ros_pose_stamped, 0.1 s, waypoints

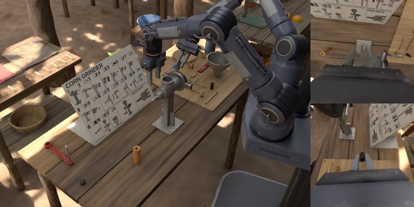R 544 -151 966, 18 70 -69, 98 -17 9, 17. L 567 107 1042, 0 0 -100, -25 -97 0, 43. Base. Camera 94 1148 1856, 32 -70 -64, -91 -40 -1
right_pose: {position: {x: 0.5437, y: -0.1508, z: 0.9655}, orientation: {x: -0.691, y: -0.604, z: -0.328, w: 0.223}}
right_gripper: {position: 0.0170}
left_pose: {position: {x: 0.5675, y: 0.1067, z: 1.0422}, orientation: {x: 0.992, y: -0.124, z: 0.001, w: 0.001}}
left_gripper: {position: 0.0434}
base: {forward: 0.0000, left: 0.0000, turn_left: 0.000}

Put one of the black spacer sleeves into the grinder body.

right_pose: {position: {x: 0.5393, y: -0.1376, z: 0.9852}, orientation: {x: -0.657, y: -0.551, z: -0.416, w: 0.304}}
right_gripper: {position: 0.0003}
left_pose: {position: {x: 0.5676, y: 0.1071, z: 1.0420}, orientation: {x: 0.992, y: -0.123, z: 0.003, w: 0.002}}
